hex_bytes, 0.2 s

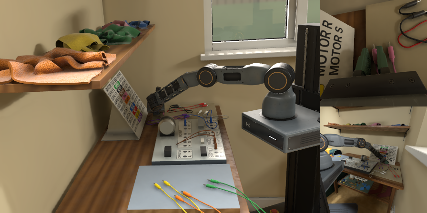R -60 633 1894, 2 54 84, 100 0 -2, 17. Base. Camera 676, -2 31 95, 100 6 0

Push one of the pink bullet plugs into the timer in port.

8347FB7E0800800800D28800800800
